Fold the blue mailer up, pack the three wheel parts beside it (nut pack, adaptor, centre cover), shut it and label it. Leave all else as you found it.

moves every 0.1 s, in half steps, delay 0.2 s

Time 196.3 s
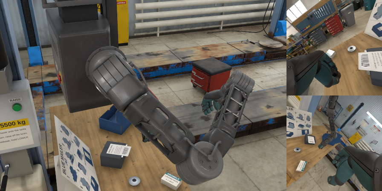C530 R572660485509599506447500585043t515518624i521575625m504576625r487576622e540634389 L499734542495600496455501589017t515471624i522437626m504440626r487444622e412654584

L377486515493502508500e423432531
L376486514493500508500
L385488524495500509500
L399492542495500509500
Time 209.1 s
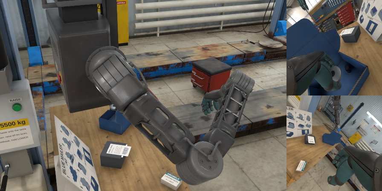C530 R572660485509599506447500585043t515518624i521575625m504576625r487576622e540634389 L458735614500600500431500572046t515485624i521425625m504424625r487430621e393622601

L533588480
L514590492
L503578497
L501556498t501483498i500509499m500506499r501502500
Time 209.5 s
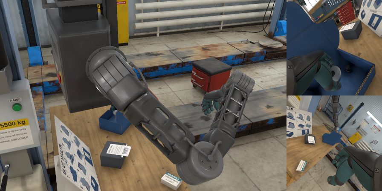C530 R573660485510599506447500585043t515518624i521575625m504576625r487576622e540634389 L464750611500600500431500572046t515485624i521425625m504424625r487430621e402639594

L500528500t500494500i500503500m500502500r500501500
Lt500501500i500499500m500499500r500499500
Lt500503500i500497500m500497500r500497500
L500500500t500504500i500495500m500495500r500495500
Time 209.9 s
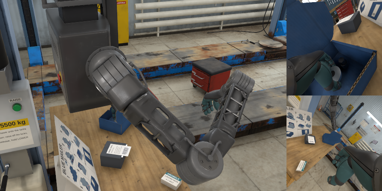C530 R572660485509599506447500585043t515518624i521575625m504576625r487576622e540634389 L464760611500600500431500572047t515486624i521424626m504424625r487430622e407645591

Lt500512500i500485500m500486500r500481500
Lt500510500i500484499m500485499
Lt500506500i500485499m500486499
Li500497500
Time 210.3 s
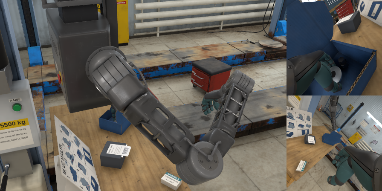C530 R572660485509599506447500585043t515518624i521575625m504576625r487576622e540634389 L464759611500600500431500572064t515494625i521414626m504415625r487418622e407645591

Lt500499500i500503500m500501500
Lm500504501
Li500503500m500505501
hold
